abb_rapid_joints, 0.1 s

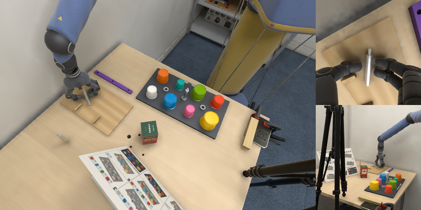R joints 41 91 -83 69 -49 14 -46, 372 -1013 18, 0 0 -100, -51 86 0, 29, tips 0 -26 158, 15 25 160, -15 25 160. Torso joints 775. Base. Camera 831 -669 783, -49 4 -87, -4 100 7
MoveAbsJ [40.6,90.6,-83.0,69.4,-49.4,13.7,-46.4], vmax, fine, tool0;
g_MoveTo 28.8;
Set_thumb [0.0,-26.4,158.2];
Set_index [15.2,25.2,160.3];
Set_middle [-15.2,24.6,160.4];
Set_torso [775.2];
Set_base [0.0,0.0,0.0];

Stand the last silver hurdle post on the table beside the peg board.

MoveAbsJ [40.3,90.1,-83.1,68.9,-49.0,13.8,-46.4], vmax, fine, tool0;
g_MoveTo 28.9;
Set_thumb [0.0,-26.6,158.3];
Set_index [15.2,24.5,160.1];
Set_middle [-15.2,24.7,160.3];
Set_base [0.1,0.0,0.0];
